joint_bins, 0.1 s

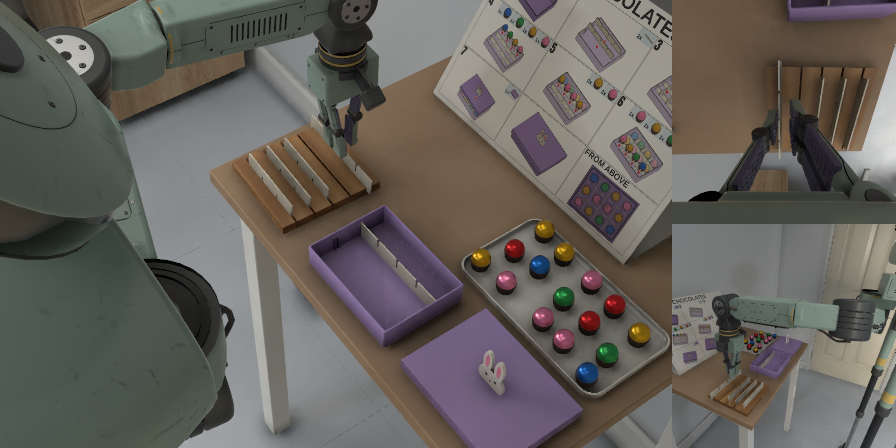R joints -82 103 97 90 77 83 86, 669 338 72, 0 -1 -100, -100 3 0, 14. Torso joints 617. Base. Camera 99 -472 1054, 36 53 -76, 82 -57 0

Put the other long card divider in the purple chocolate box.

129 127 129 125 129 128 131 30 128 128 128 128
